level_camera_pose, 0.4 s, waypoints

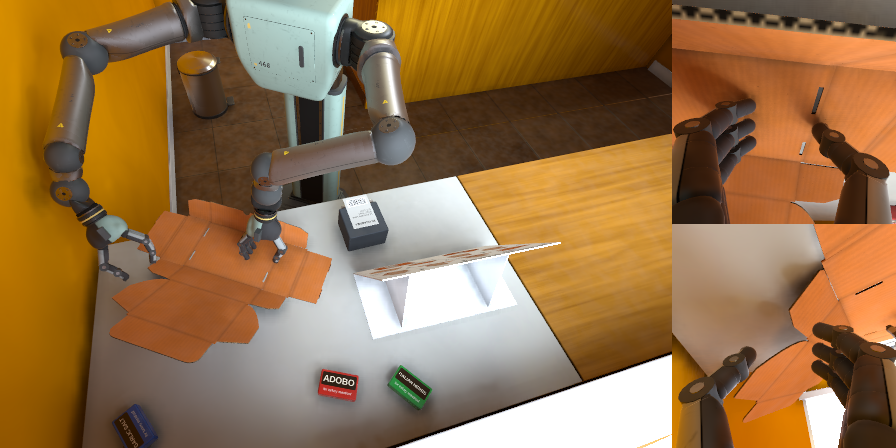R -485 854 444, 50 75 -44, 74 -10 66, 59, tips 0 -39 145, 23 38 146, 0 38 146, -23 37 146. L -175 909 515, -14 96 -22, 96 7 -29, 60, tips 0 39 145, 23 -37 147, 0 -38 146, -23 -38 147. Base. Camera 1713, 3 82 57, 100 -4 0
R379714361550575456574490566059t500500500i500500500m500500500r500500500 L456727379486596478596507471060t500500500i500500500m500500500r500500500 B500500500

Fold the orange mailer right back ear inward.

R381722368546581464582475551060t500499500 L457731379488596477596505471063t500502500i500492503m500499501
